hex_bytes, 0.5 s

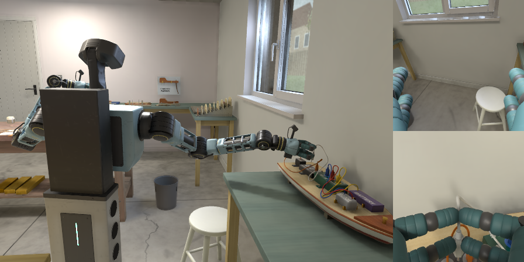R 506 311 1037, 97 17 -17, -17 -1 -99, 0, tips 19 -6 108, 19 7 108, -19 10 110, -19 -10 110. L -507 106 1398, 88 23 42, 41 10 -91, 112, tips 19 66 131, 19 -66 131, -19 -66 131, -19 66 131. Camera 476, 0 22 98, 100 -2 0

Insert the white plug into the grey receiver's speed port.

78276C83E81D9237FBFFF800800800800800800800800800800800800800800800800800800000800800800800800800800800800800800800
